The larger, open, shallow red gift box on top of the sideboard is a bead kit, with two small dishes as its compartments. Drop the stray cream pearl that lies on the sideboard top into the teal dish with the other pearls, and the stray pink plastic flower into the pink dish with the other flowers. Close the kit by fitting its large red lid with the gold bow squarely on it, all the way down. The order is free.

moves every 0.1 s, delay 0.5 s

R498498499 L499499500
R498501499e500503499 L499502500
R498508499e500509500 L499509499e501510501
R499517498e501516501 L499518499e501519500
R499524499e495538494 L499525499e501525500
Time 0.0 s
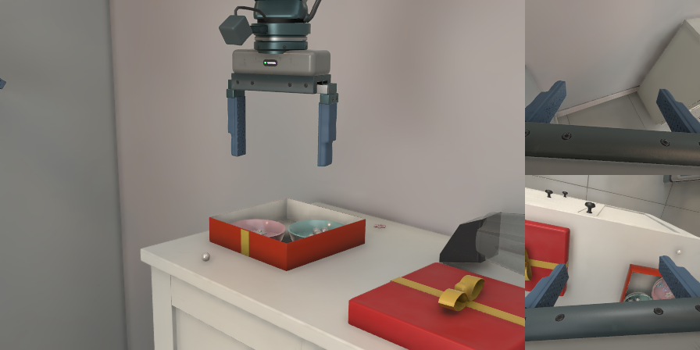C513 R504536442500600500415500552110e478433370 L350528619583554516526489404110e261514532

R499527499e494545492 L499528500e501527500
R499524500e500528500 L499525500e501527501
R499517499e504509505 L499517499e500521501
Re505498506 L498508500
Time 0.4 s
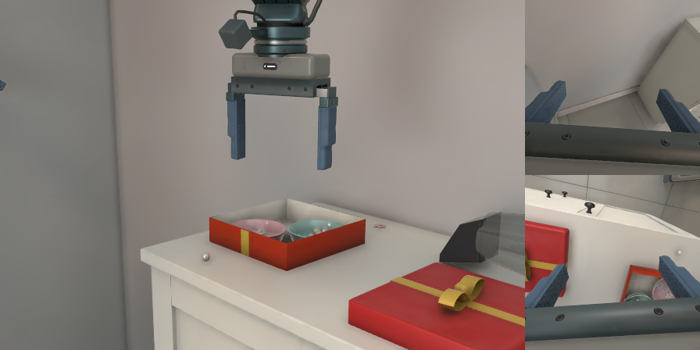C513 R504538442500600500415500552110e478435370 L350530619583554516526489404110e261515532

Re502499502
hold
hold
hold
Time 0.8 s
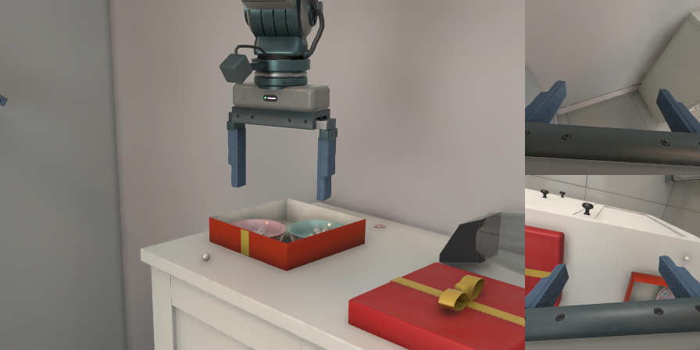C513 R504547442500600500415500552110e477446368 L350539619583554516526489404110e261524532

hold
hold
R499498499500501499500e499502499
R503497500501504499500e499504498
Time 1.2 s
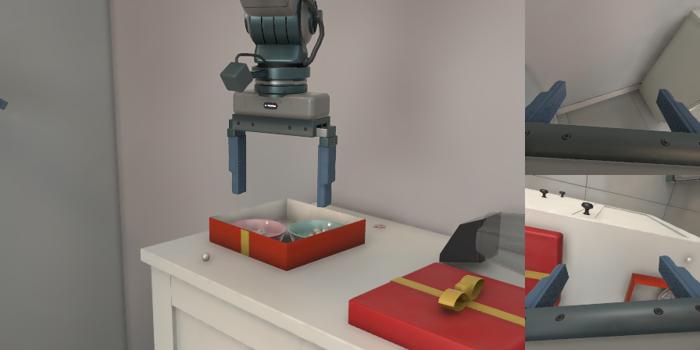C513 R504549442500600500415500552110e478446370 L350540619583554516526489404110e261527532

R508497502503508498500 L499499499
R515497503504514497500
R521497505506519496500
R527497507507525495500
R532497509509530494500
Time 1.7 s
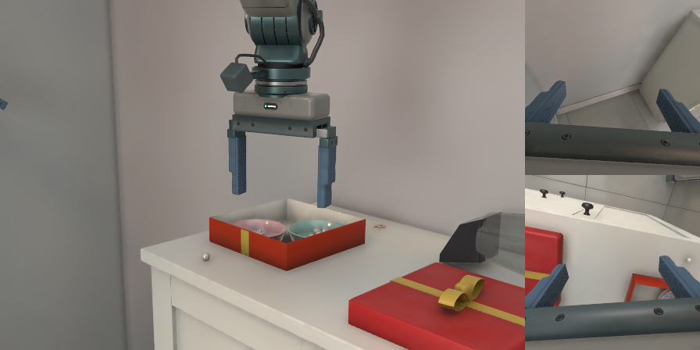C513 R505549442500600500415500552110e478446370 L350540619583554516526489404110e261526532

R536497511511536494500
R539498512513540495500
R541499513516544496500
R542500515517547498500
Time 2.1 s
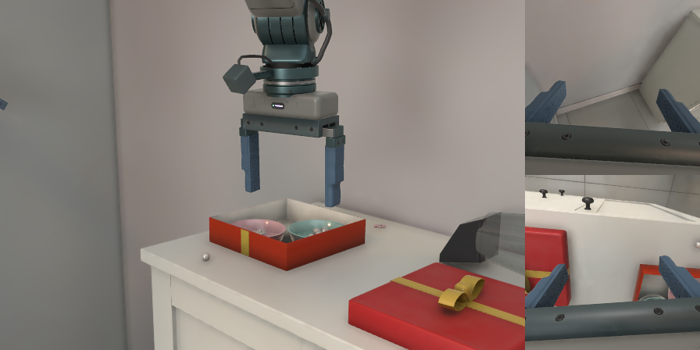C513 R509549444503600504423500563110e477448369 L350540619583554516526489404110e261527532

R541502517519550500500
R540504520521552502500
R538506523522553504500
R535508527523553506500
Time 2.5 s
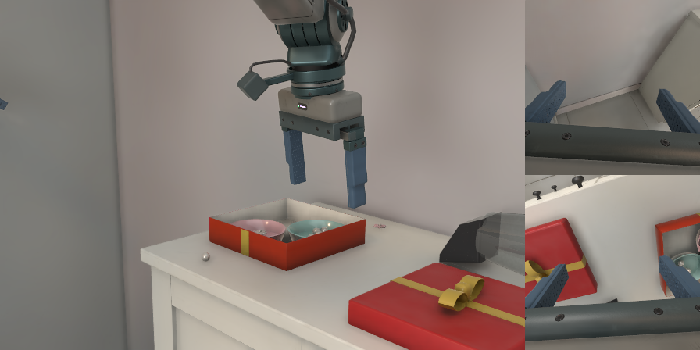C513 R521548447512599512452495588110e474459367 L350540619583554516526489404110e261526532

R531510532524553508500
R527511537525552510500
R522512542525551512500
R517511548524549514500
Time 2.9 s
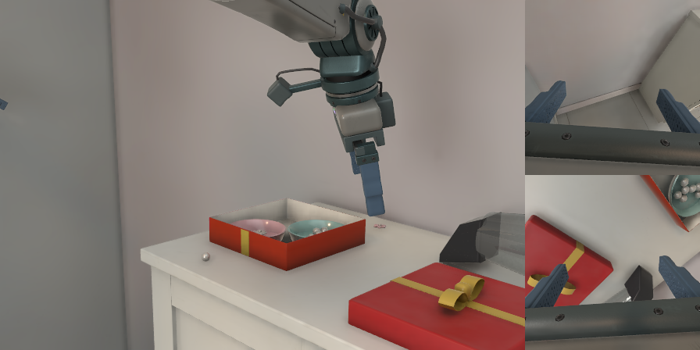C513 R535549453523595523506475597110e470475369 L350540619583554516526489404110e261527532

R513511552524546515500
R508509556523543515500
R504507558521540516500
R500504559520536516500
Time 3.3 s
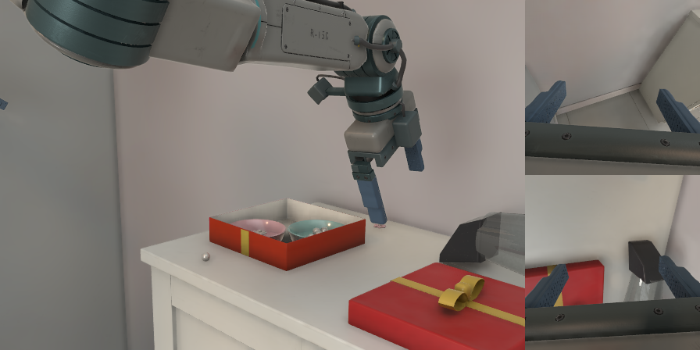C513 R547553462531590531562456565110e467492380 L350540619582554516526489404110e261527532

R498501559518532515500
R495499556516528514500
R494497552514525513500
R493496546512521512500
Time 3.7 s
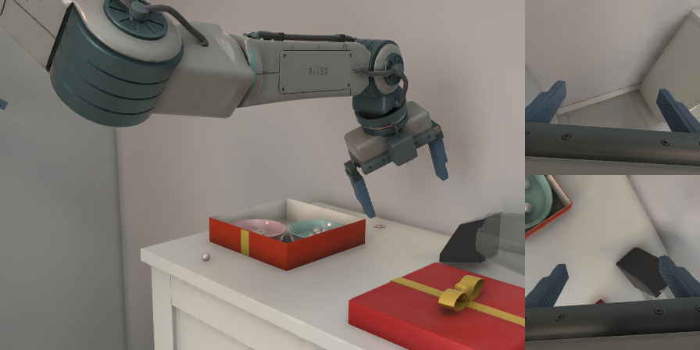C513 R552557479535586538591459509110e465505398 L350540619582554516526489404110e261527532

R493495539510517510500
R493495531508513508500
R494496523506509505500
R496496514504506503500
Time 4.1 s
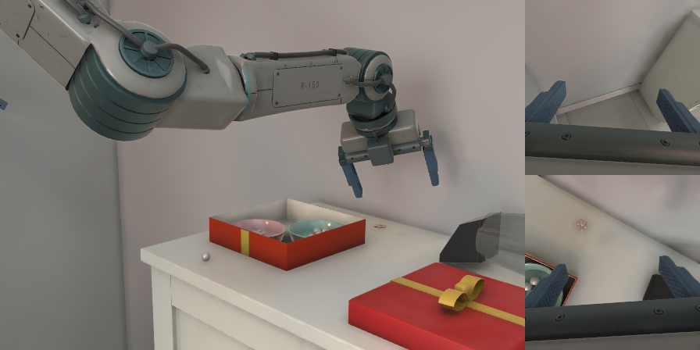C513 R553559499535584542592479466110e464510417 L350540619582554516526489404110e261527532

R498498506
hold
hold
hold
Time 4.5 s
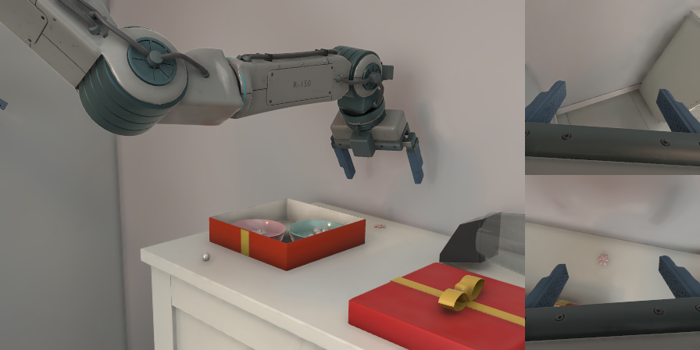C513 R551558513534583545583496445110e462511430 L350541619583554516526489404110e261527532

hold
hold
R499497499
R498496499
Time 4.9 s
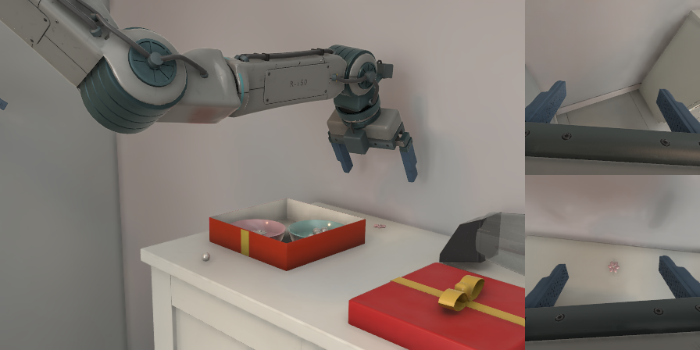C513 R550558517534582546580500440110e462511433 L350540619583554516526489404110e261526532

hold
hold
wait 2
R500508500500500500460
R501519502500500500460
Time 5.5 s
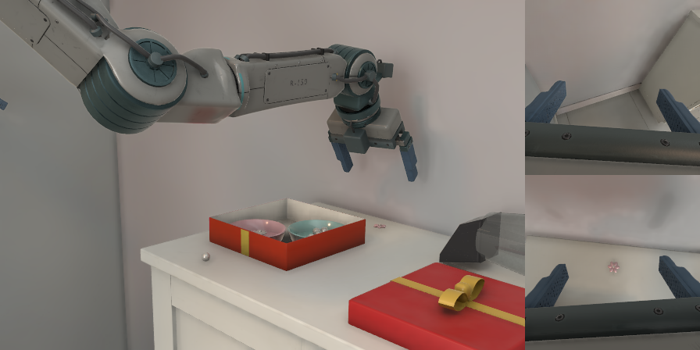C513 R550557517534582546580500441110e462511433 L350540619583554516526489404110e261526532

R502530504500500500460
R503535506
R503537507500500500460
R503535506500500500464
R502530505
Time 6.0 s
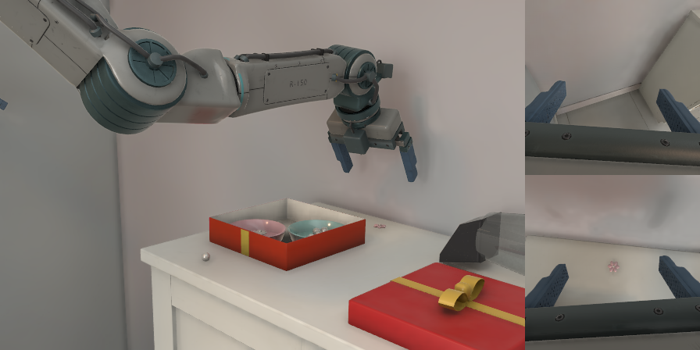C513 R550558517534582546580500440110e462512433 L350540619583554516526489404110e261526532

R501524503
R501518502
R500513502
hold
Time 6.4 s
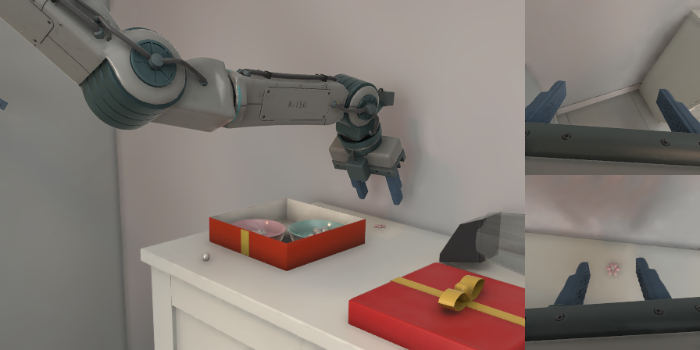C513 R551570519534582546580500441044e461511439 L350541619583554516526489404110e261527532

R499502500
hold
hold
hold
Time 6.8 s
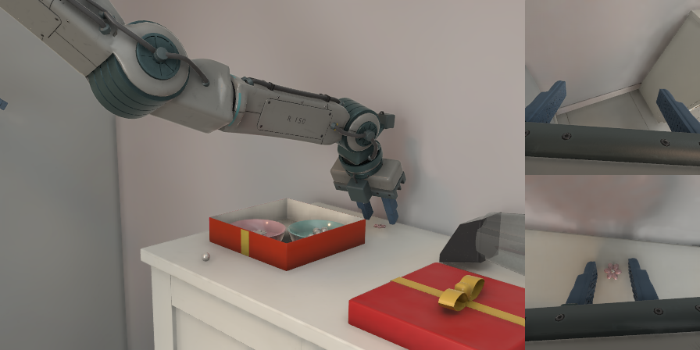C513 R552579521534582546581500441037e461509445 L350540619583554516526489404110e261526532

R499498499500500500497
R499498499500500500496
hold
hold
R499498499500500500497
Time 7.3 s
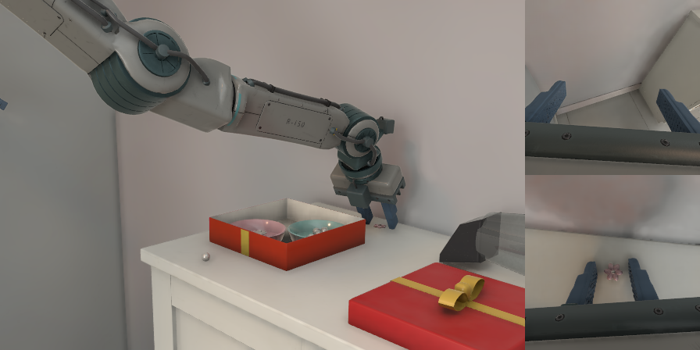C513 R552581521534582546580500441037e461508447 L350540619583554516526489404110e261526532

hold
R499499499500500500497
hold
R499498499500500499497
hold
R499498499500500500497
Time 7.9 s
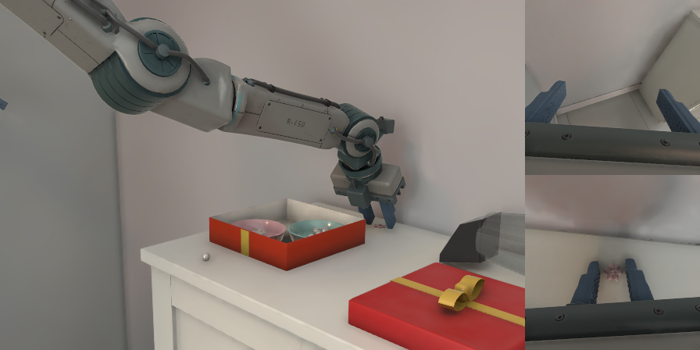C513 R552581521534582546580500441030e461508447 L350540619583554516526489404110e261526532

hold
R499498499500500500497
hold
hold
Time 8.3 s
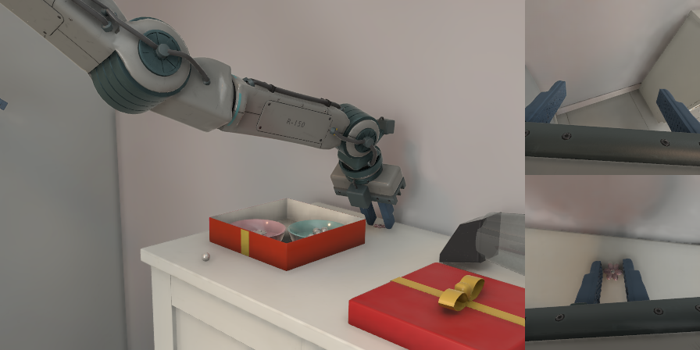C513 R552581521534582546581500441024e461508448 L350540619583554516526489404110e261526532

hold
R500487500
R498474499
R491459496
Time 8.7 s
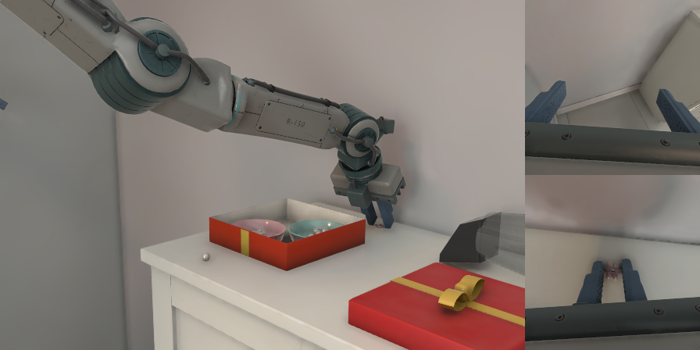C513 R552581521534582546581500441021e461508448 L350540619583554516526489404110e261526532

R480454491501498500500
R465462486503493499500
R452475482506487498500
R440489479507483497500
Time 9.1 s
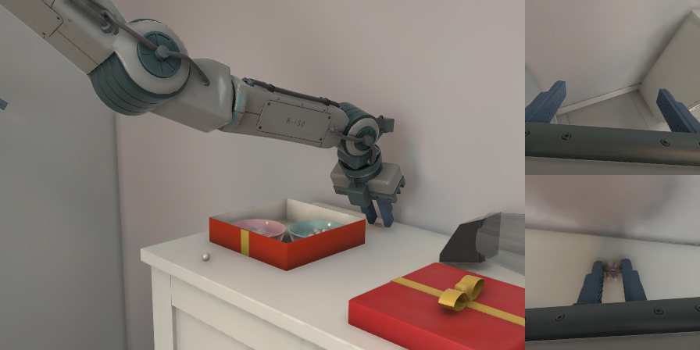C513 R552579521534582546581500441021e461508447 L350541619583554516526489404110e261527532

R434496477508482497500
R431499476508482497500
R431500476508482498500
R431500475507482498500
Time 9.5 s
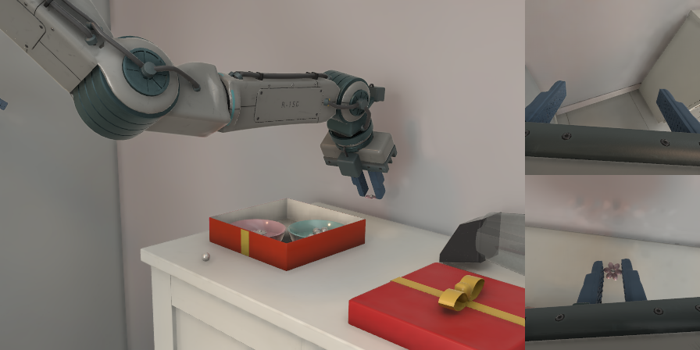C513 R545566518533581548583500444021e459514435 L350540619583554516526489404110e261526532

R434501476507482498500
R444503479506485498500
R457507484505488498500
R471515489504492499500
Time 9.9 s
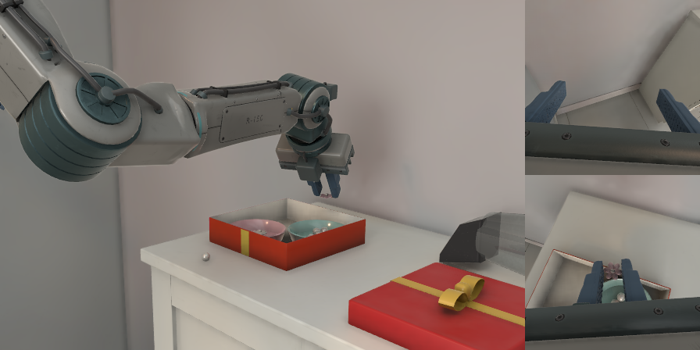C513 R524565511525575561592500461021e452520411 L350540619583554516526489404110e261526532

R481522493
R489526496
R495525498500500500500
R498517499
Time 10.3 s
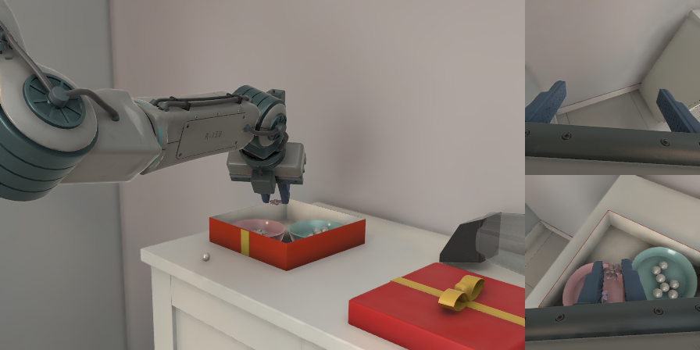C513 R503565503515570570598500479021e446520391 L350540619583554516526489404110e261526532

R499508499
hold
hold
hold
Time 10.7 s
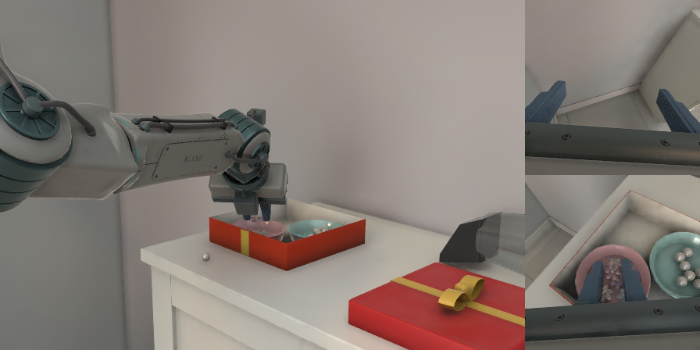C513 R497573501511568572599500485021e442521387 L350541619583554516526489404110e261527532

R499499499500500500513
hold
hold
hold
hold
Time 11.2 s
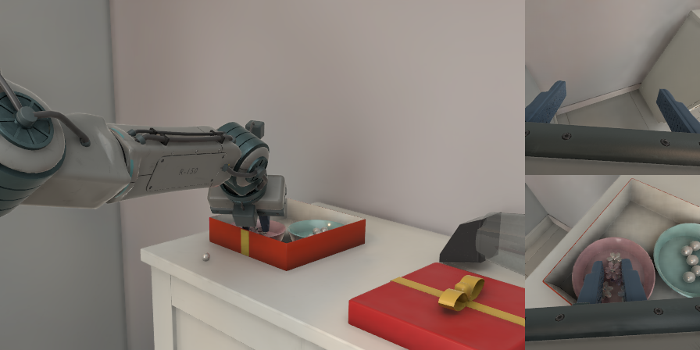C513 R497576501512568572599500484021e439523388 L350540619583554516526489404110e261527532

hold
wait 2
R500488498500500500497
R499477496500500500496
R496462491
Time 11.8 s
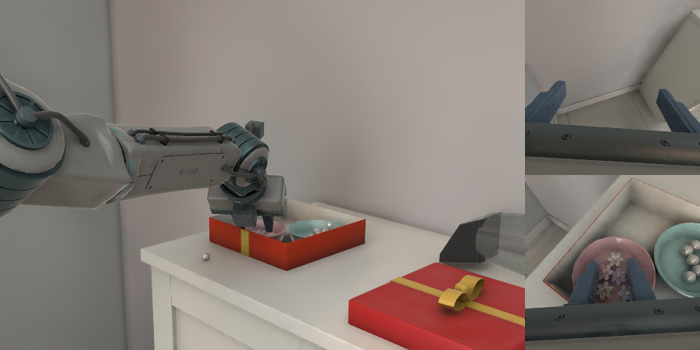C513 R497576501512568572599500484034e439523388 L350540619583554516526489404110e261527532

R490456483
R480464471502501500500
R470480460504503500500
R463496453505504499500
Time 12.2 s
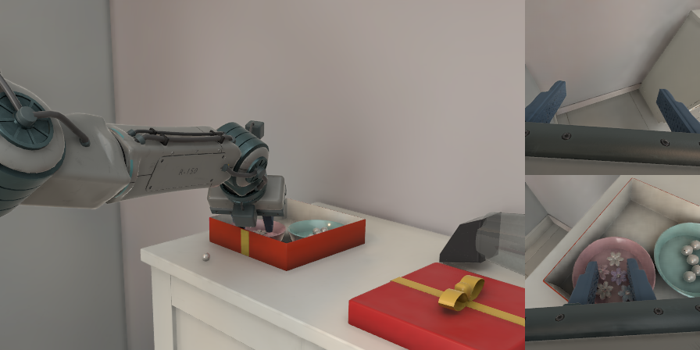C513 R497576501512568572599500484034e440523388 L350541619583554516526489404110e261527532

R461505453505504499500
R465514459504503499500
R471521469503502500500
R482528483502501500500
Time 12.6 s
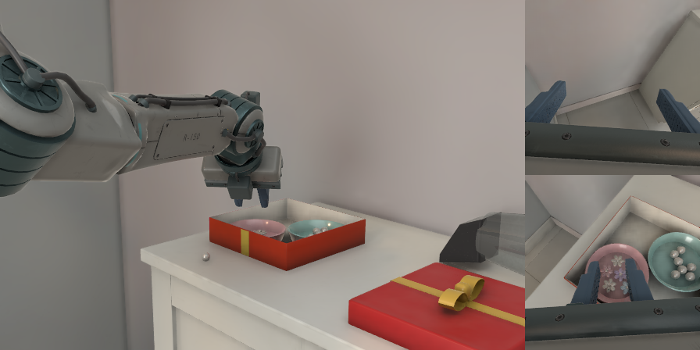C513 R494563496512568572599500484030e445514377 L350541619583554516526489404110e261526532

R491533494
R497531502
R499526505
R500518506
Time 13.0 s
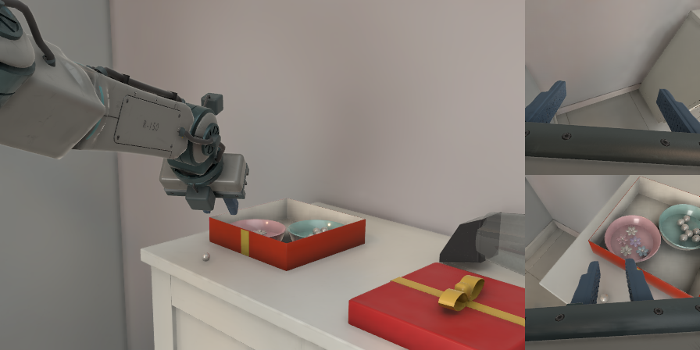C513 R482564481516564575598500479030e443501359 L350540619583554516526489404110e261526532

R501513506
R500507504
hold
hold
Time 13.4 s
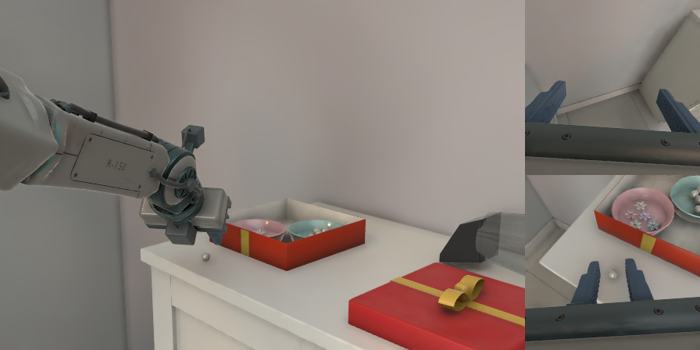C513 R478574477517563576598500478030e434507358 L350540619583554516526489404110e261527532

hold
R500499500500500500497
hold
hold
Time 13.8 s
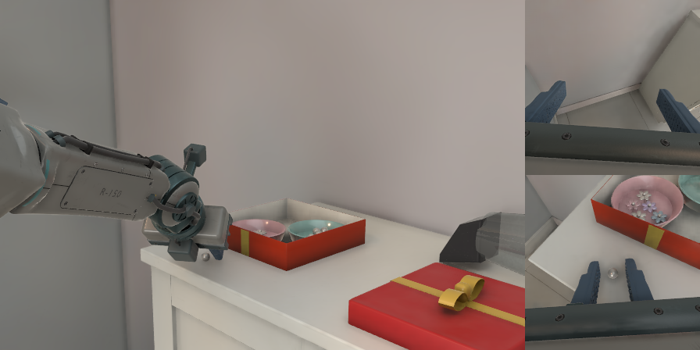C513 R478580479517563576598500478030e430513362 L350540619583554516526489404110e261527532

R499499499
R499499499500500500496
R499499499500500500497
hold
R499498499500500500497
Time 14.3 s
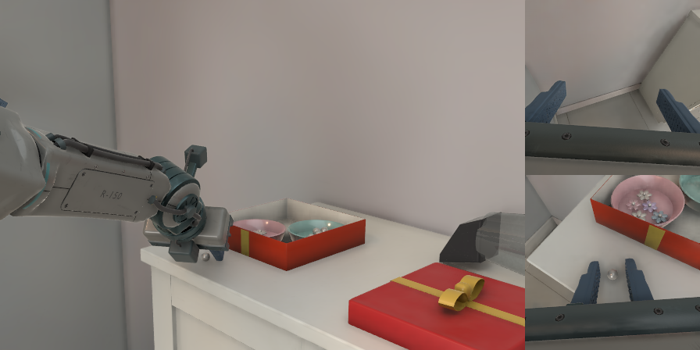C513 R478580480517563576598500478030e430514363 L350540619583554516526489404110e261527532

hold
R499499499500500500497
hold
R500499500500500500497
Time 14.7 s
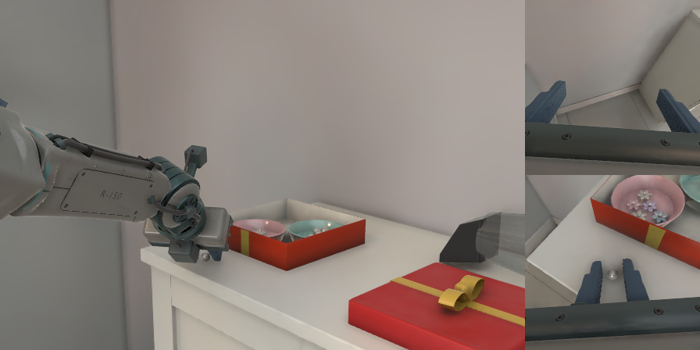C513 R478580480517563576598500478024e430514363 L350540619583554516526489404110e261527532

hold
R500498500500500500497
hold
R499499499501500500497
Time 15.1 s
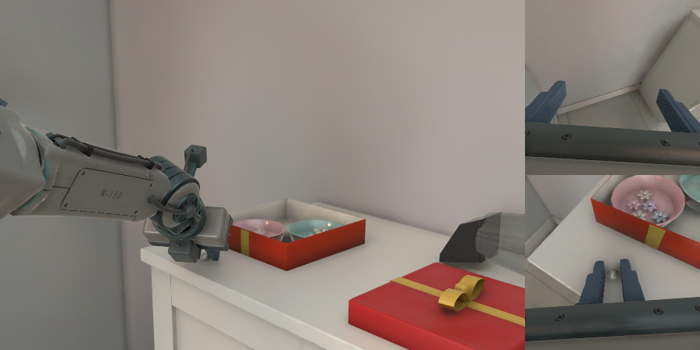C513 R478580479517563576598500478018e430513363 L350540619583554516526489404110e261527532

R499499499
hold
hold
hold
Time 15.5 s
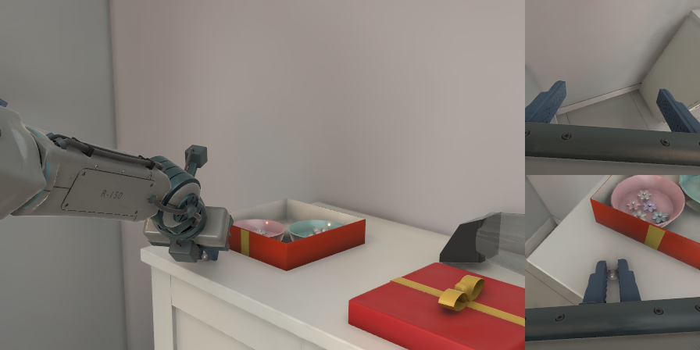C513 R478580480517563576598500478013e430513363 L350540619583554516526489404110e261527532

R499488500
R500475500
R506460502
R515453506
R531461514501503499500
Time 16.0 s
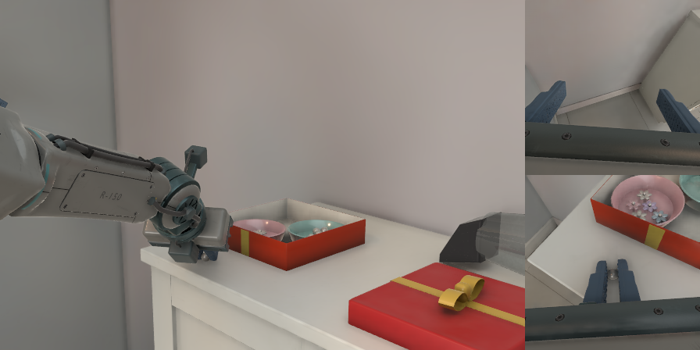C513 R478580480517563576598500478012e430513363 L350540619583554516526489404110e261527532

R547474522502506499500
R558488527503508499500
R562495529503508499500
R562498528503508499500
